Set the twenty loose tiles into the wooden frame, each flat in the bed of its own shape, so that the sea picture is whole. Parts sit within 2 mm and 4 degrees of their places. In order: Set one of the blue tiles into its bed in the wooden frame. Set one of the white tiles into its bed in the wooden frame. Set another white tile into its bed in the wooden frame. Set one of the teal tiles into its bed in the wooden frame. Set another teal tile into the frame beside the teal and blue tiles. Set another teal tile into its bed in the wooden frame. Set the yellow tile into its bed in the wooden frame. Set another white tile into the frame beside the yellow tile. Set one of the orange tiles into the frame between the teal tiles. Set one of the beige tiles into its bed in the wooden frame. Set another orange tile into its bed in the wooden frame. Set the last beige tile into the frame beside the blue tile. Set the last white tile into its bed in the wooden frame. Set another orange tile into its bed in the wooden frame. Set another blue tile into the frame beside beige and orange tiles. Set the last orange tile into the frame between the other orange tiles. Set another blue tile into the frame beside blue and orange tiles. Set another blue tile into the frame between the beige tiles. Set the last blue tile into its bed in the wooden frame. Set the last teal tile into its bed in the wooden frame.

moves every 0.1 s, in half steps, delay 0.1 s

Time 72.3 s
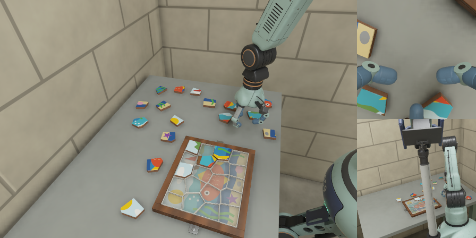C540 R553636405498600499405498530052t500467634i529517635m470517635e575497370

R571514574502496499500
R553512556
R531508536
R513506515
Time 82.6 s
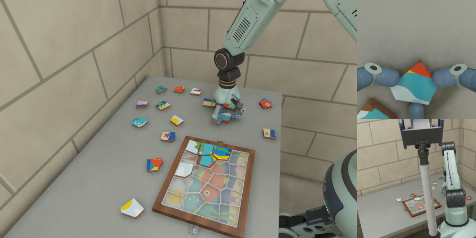C540 R536645420502600499403502522043t500469633i525514633m475514633e565511381

Rt500500501i497498498m503498498
Rt500502500i495497497m505497497
hold
Rt500503498i494498498m506497498
Rt500504497i494497497m507497497
Ri493497497
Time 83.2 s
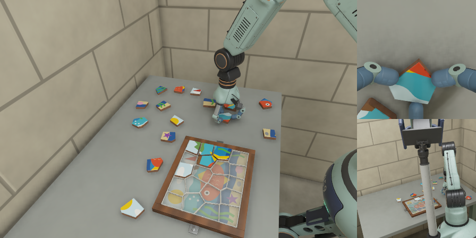C540 R536645420502600499403502522042t500469634i524513632m475514633e565511381

Rt500505497i492496496m508496496
R500498500t500504498
R500496500
R500492500i492497496
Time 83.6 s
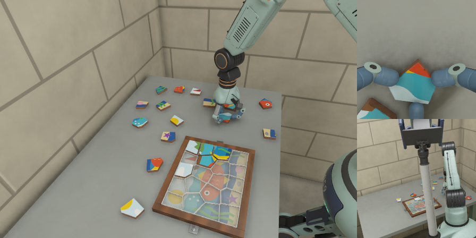C540 R536644420502600499403502522042t500469633i524513632m475514633e566511381

R500486500
R500480500
R499476498
R493470486500492500500
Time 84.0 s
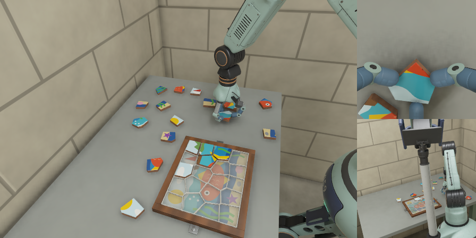C540 R536641420502600499403502522042t500469633i524512632m475514633e567508379

R486468466500480500500i492499497m508495496
R473474434500464500500
R458482408500448500500
R453492396500442500500
